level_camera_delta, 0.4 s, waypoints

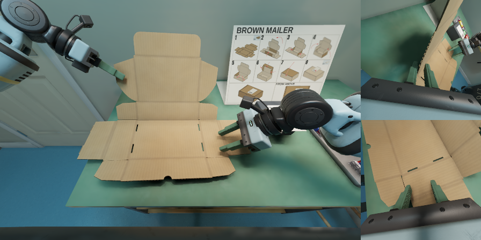R 142 354 212, -60 79 9, 12 -2 99, 50. L -202 218 379, 70 70 9, 49 -39 -78, 18. Base. Head 0 50. Camera 387, 0 76 65, 100 0 0

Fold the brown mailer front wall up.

R489463492506499483503 L474492500501500500553 B500500500
